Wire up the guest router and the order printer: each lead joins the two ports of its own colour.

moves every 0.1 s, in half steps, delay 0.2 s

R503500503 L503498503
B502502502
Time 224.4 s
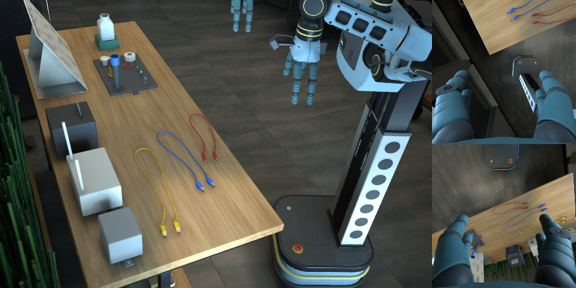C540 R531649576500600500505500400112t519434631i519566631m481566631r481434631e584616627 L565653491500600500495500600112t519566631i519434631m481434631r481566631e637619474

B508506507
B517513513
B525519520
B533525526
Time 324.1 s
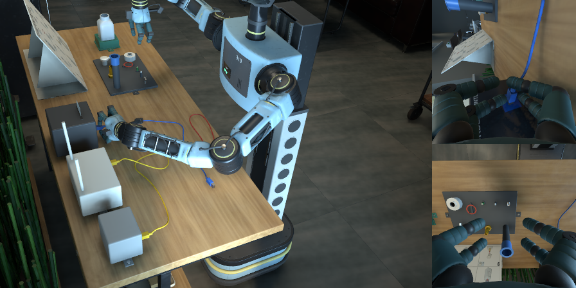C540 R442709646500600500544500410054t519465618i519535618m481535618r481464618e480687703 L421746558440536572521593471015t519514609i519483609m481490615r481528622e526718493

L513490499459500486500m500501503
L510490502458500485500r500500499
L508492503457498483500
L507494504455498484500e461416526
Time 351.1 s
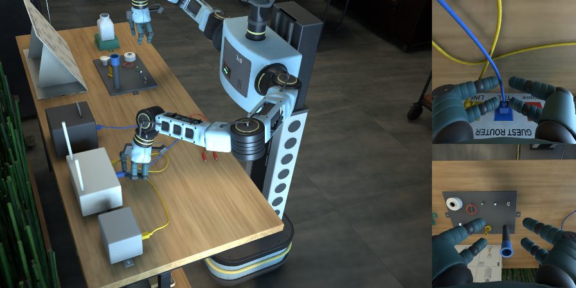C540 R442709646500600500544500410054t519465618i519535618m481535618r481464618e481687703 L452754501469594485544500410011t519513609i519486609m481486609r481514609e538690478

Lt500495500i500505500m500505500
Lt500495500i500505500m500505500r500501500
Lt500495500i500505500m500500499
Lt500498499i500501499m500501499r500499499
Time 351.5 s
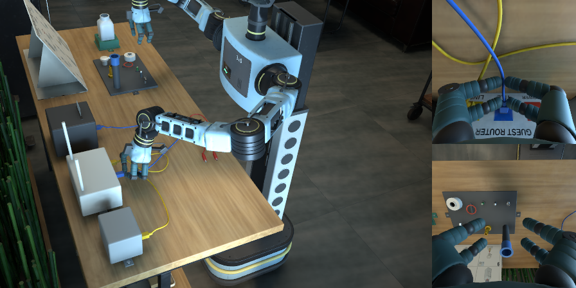C540 R442709646500600500544500410054t519465618i519535618m481535618r481464618e480687703 L452754501469594485544500410001t519508610i519490610m481490610r481511610e538690478

L500502500t500495495i500507494m500507495r500492495
Lt500493493i500512490m500511492r500487492
L499502499t500495496i500509494m500509495r500491495
L496502496t500495496
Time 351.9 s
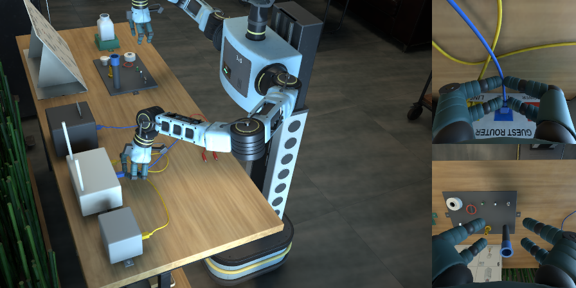C540 R442709646500600500544500410054t519465618i519535618m481535618r481464618e480687703 L452754501469594485544500410000t519506610i519490610m481491609r481512609e538690478

L492502494i500509494m500509494r500490494
L489502494t500494495i500511493m500510492r500488492
L486502491t500493494i500512491m500512491r500487491
L486500491t500492493i500513490m500513489r500486489
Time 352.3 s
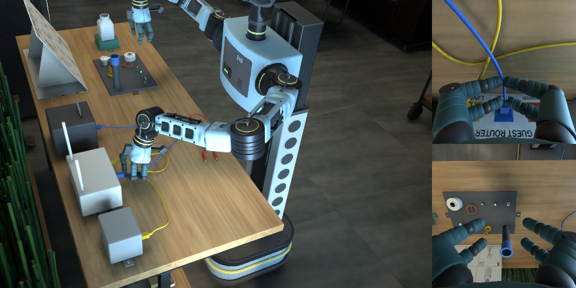C540 R443709646500600500544500410054t519465618i519535618m481535618r481464618e480687703 L451754501469594485544500410000t519506609i519491609m481491610r481512610e537690478

L485500490t500491492i500514489m500514488r500484488
L485502490t500490492i500515488m500516487r500483487
hold
hold
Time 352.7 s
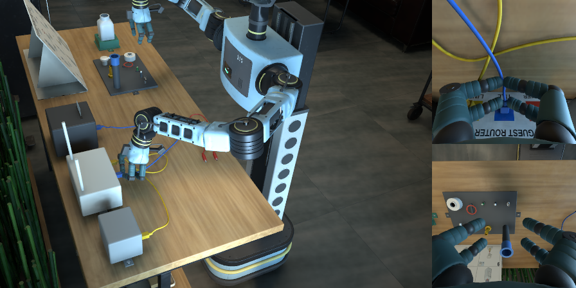C540 R443709646500600500544500410054t519465618i519535618m481535618r481464618e480687703 L450754501469594485544500410000t519506609i519491609m481491610r481512610e536691479

hold
hold
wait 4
L496500496t500493494i500513490m500513489r500485489
L501498499t500502497i500503495m500504494r500494494
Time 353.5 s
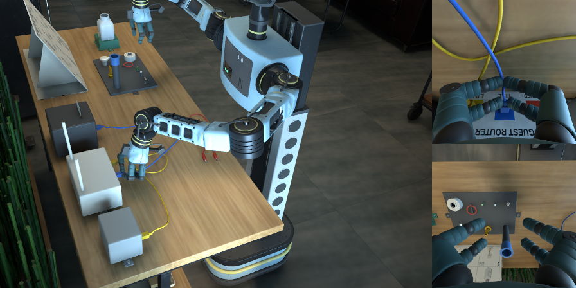C540 R443709646500600500544500410054t519465618i519535618m481535618r481464618e480687703 L450754501468594485544500410000t519506609i519491609m481491610r481512610e536691479

L503498500t500512500i500491500m500492499r500505499
L503494500t500515501i500487501m500488500r500510500
L503472500t500515502i500485502m500486501r500512501
L505450506501498499500t500508501i500488501r500510501
